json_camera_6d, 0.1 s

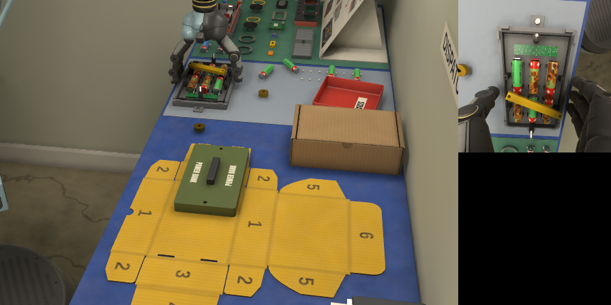R -58 -209 1633, 1 83 56, -99 -8 13, 139, tips 0 -82 176, 30 79 178, 0 80 178, -30 79 178. Base. Camera 1610, 0 -82 -57
{"arm": {"position": [-0.058, -0.209, 1.633], "rotation": [-0.154, 0.553, -0.819, -0.988, -0.077, 0.134], "gripper": 0.139, "thumb": [0.000, -0.082, 0.176], "index": [0.030, 0.079, 0.178], "middle": [0.000, 0.080, 0.178], "ring": [-0.030, 0.079, 0.178]}, "base": [0.000, 0.000, 0.000]}

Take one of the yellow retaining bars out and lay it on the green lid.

{"arm": {"position": [-0.058, -0.214, 1.629], "rotation": [-0.154, 0.553, -0.819, -0.988, -0.077, 0.134], "gripper": 0.139, "thumb": [0.000, -0.082, 0.176], "index": [0.030, 0.080, 0.178], "middle": [0.000, 0.080, 0.178], "ring": [-0.030, 0.079, 0.178]}, "base": [0.000, 0.000, 0.000]}
